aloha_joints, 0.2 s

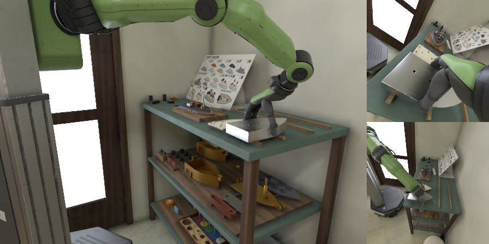R joints -60 98 49 70 55, 307 -614 834, 1 2 -100, 61 79 2, 96, tips 15 -14 121, 21 107 122, 4 104 125, -12 102 122. Torso joints 637. Base. Camera -463 -730 1050, 86 43 -26, 45 -89 -1
[-1.039, 1.718, 0.864, 1.230, 0.954, 1.00, 0.015, -0.014, 0.121, 0.021, 0.107, 0.122, 0.004, 0.104, 0.125, -0.012, 0.102, 0.122, 0.637, 0.000, 0.000, 0.000]

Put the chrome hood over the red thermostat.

[-1.041, 1.717, 0.869, 1.222, 0.952, 0.93, 0.013, 0.008, 0.124, 0.021, 0.094, 0.125, 0.004, 0.087, 0.126, -0.012, 0.098, 0.123, 0.651, 0.000, 0.000, 0.000]
